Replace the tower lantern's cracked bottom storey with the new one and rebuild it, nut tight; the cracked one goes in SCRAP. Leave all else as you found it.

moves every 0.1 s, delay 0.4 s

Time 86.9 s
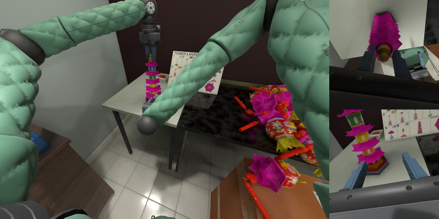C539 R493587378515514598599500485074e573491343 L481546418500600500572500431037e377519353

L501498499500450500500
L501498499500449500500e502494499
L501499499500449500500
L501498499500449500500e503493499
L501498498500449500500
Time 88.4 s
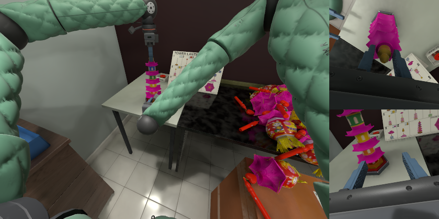C539 R493587378515514598599500485074e573491343 L481546418500600500470500596037e377503347

L501498498500449500500e507490499
L501498498500449500500
L501498499500449500500e507490498
L500498499500449500500
L501498499500450500500e507489498
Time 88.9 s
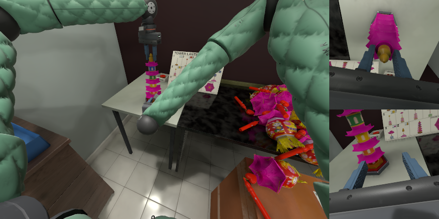C539 R493587378515514598599500485074e573491342 L481546418500600500404500529037e378496344

L501498498500450500500
L501498498500450500500e509488497
L501499499500452500500
L501498499501471500500
hold
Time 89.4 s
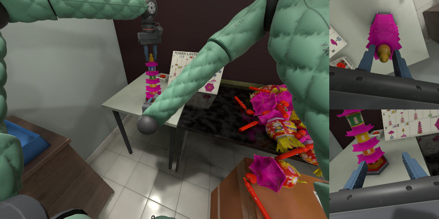C539 R493587378515514598599500485074e573491343 L481546418500600500421499438037e381488341

L500499499500499500500
hold
L501498498500500500463
hold
hold
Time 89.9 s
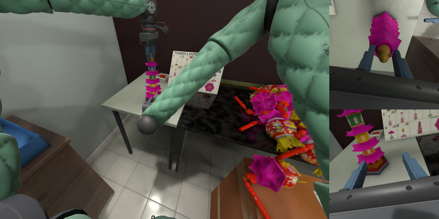C539 R493586378515514598599500485074e573490343 L481546418500600500457500410037e382484339

hold
L501498499500504500500
L501499499500522500500e502509508
L501499499500541500500
L501498499500548500500e498519512
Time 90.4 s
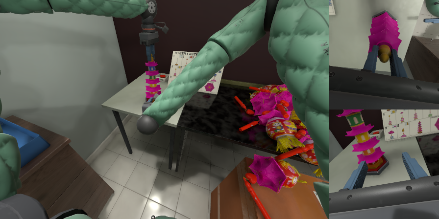C539 R493586378515514598599500485074e573490342 L481546418500600500457500410025e382484339

L501498499500550500500
L501498498501551500500e499519511
L501498498500550500500
L501498498500551500500e500517510
L501498499500551500500
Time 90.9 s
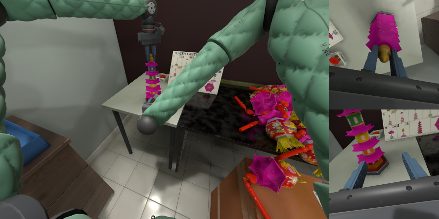C539 R493587378515514598599500485074e573491343 L481546418500600500409500460025e380491342

L501498499500550500500e501517509
L501498499500551500500
L501498498500550500500e501516509
L501498498500551500500
L501498498500550500500e502514508
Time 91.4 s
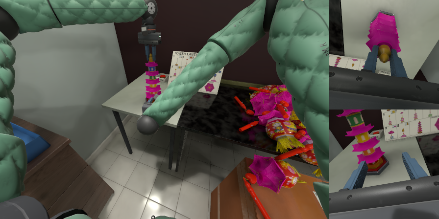C539 R493587378515514598599500485074e573491342 L481546418500600500415500553025e378498345

L501498499500551500500
L501498499500551500500e502515508
L501498499500551500500
L501498498500551500500e502514507
L501498498500551500500
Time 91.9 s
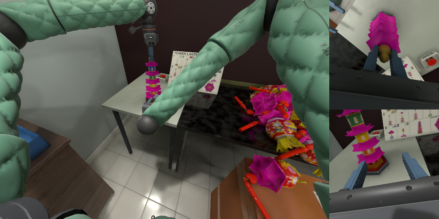C539 R493587378515514598599500485074e573491342 L481546418500600500494500600025e377505347

L501498498500552500500e503514507
L501498499500551500500
L501498499500551500500e503513507
L501498498500551500500
L501498498501552500500e503512506
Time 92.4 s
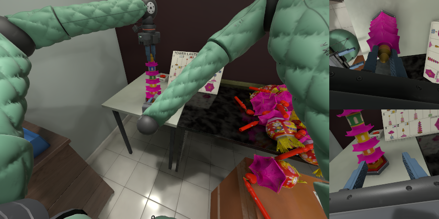C539 R493587378515514598599500485074e573490342 L481546418500600500579500561025e377511350

L501499499501553500500
L501499499500553500500e504512506
L501499499500549500500
L501499498500531500500
L500499498500512500500
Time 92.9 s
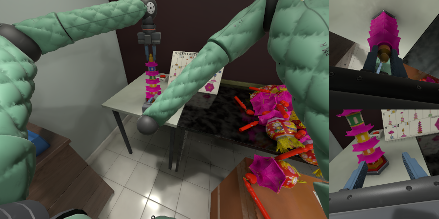C539 R493587378515514598599500485074e573491342 L481546418500600500596500471026e377516352

hold
L501499499
L501499499500501500539
hold
hold
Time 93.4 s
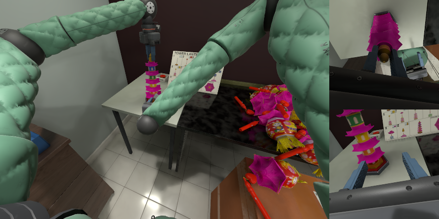C539 R493587378515514598599500485074e573490342 L481546418500600500573500431025e377519353

hold
hold
hold
L501497498
L501492498
L501485499
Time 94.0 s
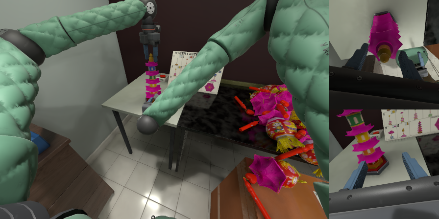C539 R493587378515514598599500485074e573490342 L481546418500600500572500431064e377519353

L501474499e509490502
L501465498e510485501
L501457498e512484501
L502455499e514483501
L501457499
L501463498
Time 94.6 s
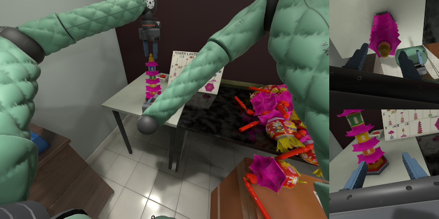C539 R493587378515514598599500485074e573490342 L481538418500600500572500431064e378514352

L501472499
L501481499
L501490499
hold
hold
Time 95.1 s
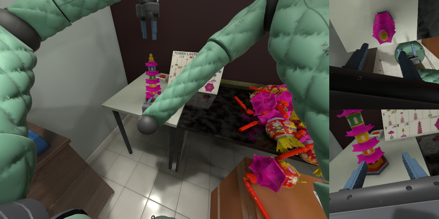C539 R493587378515514598599500485074e573491343 L481517418500600500572499431064e383505351

hold
L501498498
hold
L501498497
hold
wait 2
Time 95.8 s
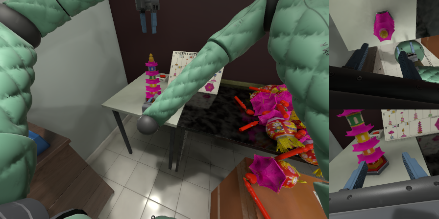C539 R493587378515514598599500485074e573491342 L481513418500600500572500431064e384504351

hold
hold
hold
hold
hold
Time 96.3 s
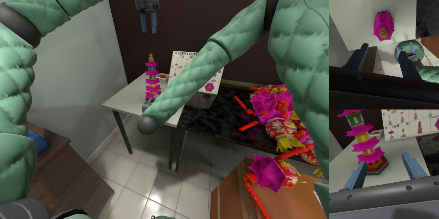C539 R493587378515514598599500485074e573491342 L481513418500600500572500431064e384504351

hold
hold
hold
hold
hold
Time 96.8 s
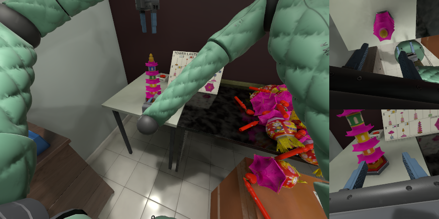C539 R493587378515514598599500485074e573491342 L481513418500600500572500431064e384504351

done
